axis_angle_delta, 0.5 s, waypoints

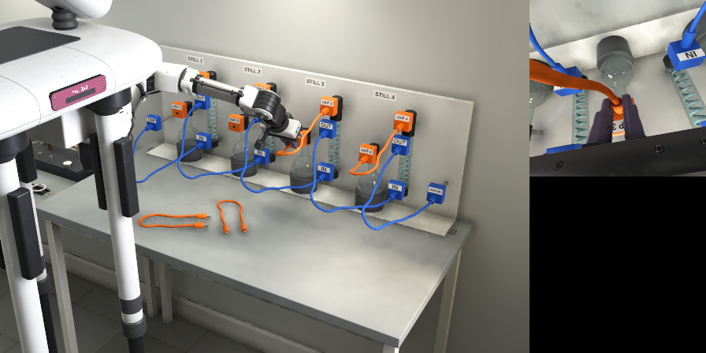R 814 -190 195, 66 0 -75, 1 100 0, 14. Base. Camera -814 -1066 999, 77 46 -44, 51 -86 1

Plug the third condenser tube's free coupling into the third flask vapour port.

position: 1.0 0.0 0.0; rotation: 0.05 -0.97 0.24 0.2; gripper: 0.0
base: 0.0 0.0 0.0
